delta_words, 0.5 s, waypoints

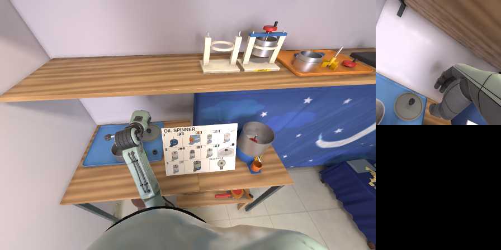R -246 555 511, -8 91 41, 5 -41 91, 42, tips 20 26 149, 31 87 150, 8 87 150, -13 48 80. Base. Head -30 47. Camera 1628, 0 73 68, 100 0 0

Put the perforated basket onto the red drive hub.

R left 149 down 122 near 8 tipnear 12 cw 2 tipright 3 open 1t500500500m500500500r500500499
